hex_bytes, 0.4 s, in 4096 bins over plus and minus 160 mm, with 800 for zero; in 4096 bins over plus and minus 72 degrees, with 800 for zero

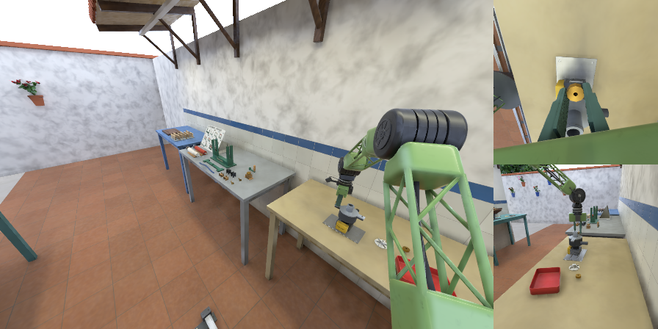R 518 611 745, 0 100 0, 53 0 85, 25. Base. Camera 740, 0 43 90, 100 0 0

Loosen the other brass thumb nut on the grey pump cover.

8038037FF8007FD428CB2800800800
